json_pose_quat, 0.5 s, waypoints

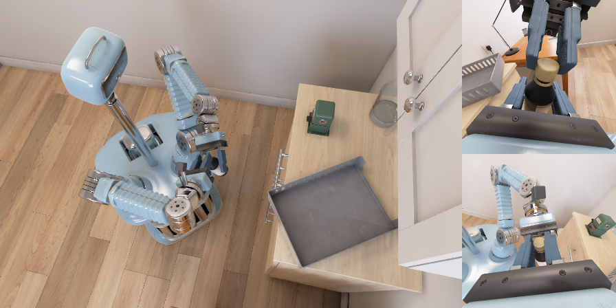R 313 154 1002, -64 65 -41, 50 76 41, 24. L 341 172 935, 87 -39 -31, -49 -76 -42, 49. Camera 712 43 1895, -37 19 -91, 54 84 -4
{"right": {"position": [0.313, 0.154, 1.002], "rotation": [0.440, -0.133, -0.828, -0.321], "gripper": 0.024}, "left": {"position": [0.341, 0.172, 0.935], "rotation": [0.012, -0.733, 0.343, -0.587], "gripper": 0.049}}

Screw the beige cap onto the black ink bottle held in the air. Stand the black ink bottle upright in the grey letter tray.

{"right": {"rotation": [0.436, -0.133, -0.830, -0.322], "gripper": 0.036}, "left": {"position": [0.340, 0.172, 0.936], "rotation": [0.008, -0.734, 0.341, -0.587], "gripper": 0.043}}
